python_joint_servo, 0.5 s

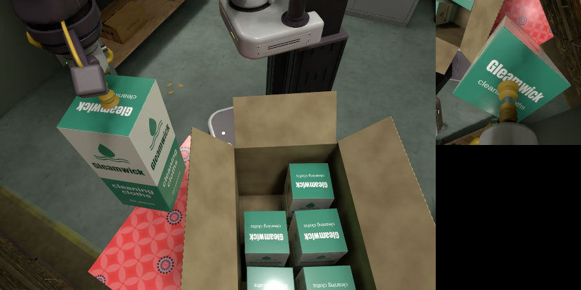R joints -58 116 200 191 0 -115 -58, 464 669 1387, 2 2 -100, 89 45 2, 0. Torso joints 696. Camera 368 965 1662, -6 -56 -83, -96 26 -10
arm.servo_j([-1.018, 2.028, 0.200, 0.191, -0.004, -2.003, -1.018])
arm.gripper.move(0.000)
torso.move(0.696)

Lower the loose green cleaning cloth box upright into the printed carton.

arm.servo_j([-1.177, 2.030, 0.197, 0.188, 0.002, -2.001, -1.009])
